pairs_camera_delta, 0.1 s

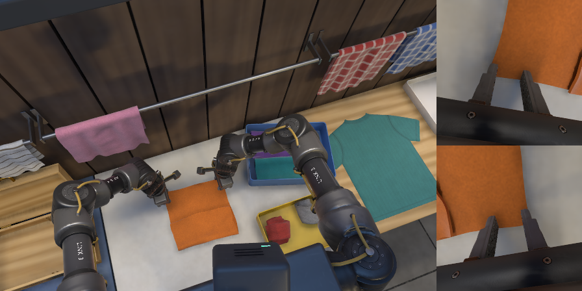R 2 149 1301, -13 45 88, -31 -87 39, 34. L -204 198 1278, 13 37 92, 31 87 -39, 33. Camera 1284, 0 -42 -91

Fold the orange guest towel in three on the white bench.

R: position x=+0 y=+3 z=+10 rotation rx=+0.5 ry=+1.4 rz=-0.7 | L: position x=+0 y=+3 z=+9 rotation rx=-0.8 ry=-1.7 rz=+0.8
